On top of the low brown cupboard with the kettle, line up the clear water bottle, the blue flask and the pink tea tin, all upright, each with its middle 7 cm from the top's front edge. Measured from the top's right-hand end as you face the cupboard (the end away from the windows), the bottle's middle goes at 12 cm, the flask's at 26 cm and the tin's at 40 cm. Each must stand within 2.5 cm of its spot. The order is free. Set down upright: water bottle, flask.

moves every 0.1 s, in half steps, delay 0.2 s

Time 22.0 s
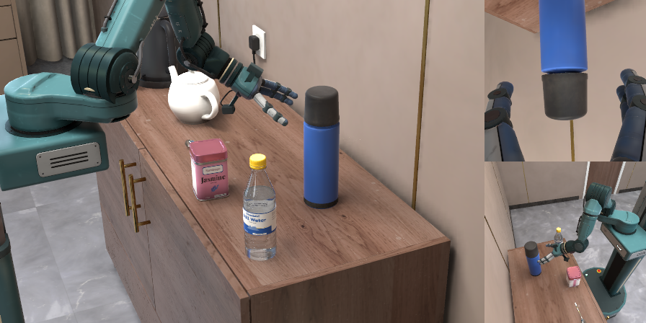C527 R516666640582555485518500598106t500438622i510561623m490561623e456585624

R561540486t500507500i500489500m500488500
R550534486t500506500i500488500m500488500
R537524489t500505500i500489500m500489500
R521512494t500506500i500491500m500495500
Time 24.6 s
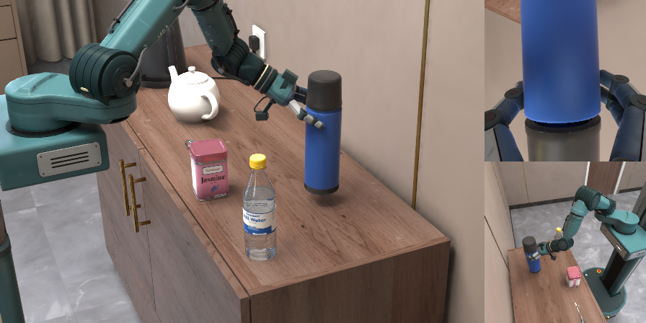C527 R534669636582555485518500598065t500457623i510536623m490536623e466590620

hold
R480498493499502498500
R460498486499506498500
R438498480499508498500
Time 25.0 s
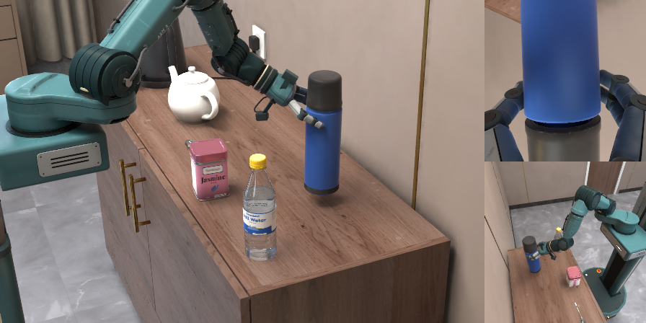C527 R534669636582555485519500598065t500457623i510536623m490536623e466590620

R421500476500510500500
R410502470500512500500
R405502468499512498500e454492514
R401506465499512498500e450496516
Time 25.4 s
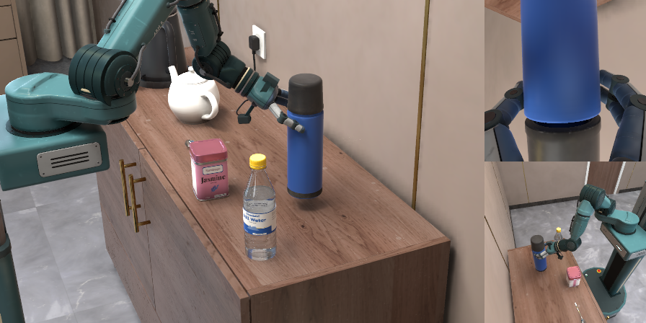C527 R524670633582554481523500597065t500457623i510536623m490536623e460588621

R402508462499512498500e448498521
R405514463500510500500e450500525
R411520467498508501500
R431526474
